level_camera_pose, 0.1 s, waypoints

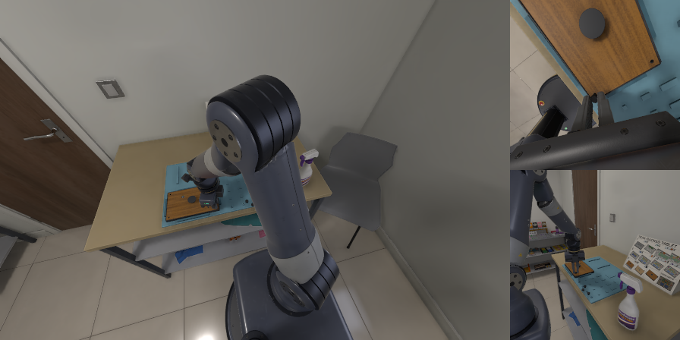R -158 625 338, 0 100 0, 3 0 100, 12. Base. Camera 675, 0 77 63, 100 0 0
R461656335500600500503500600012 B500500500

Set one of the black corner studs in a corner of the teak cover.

R461659335500600500503500600006
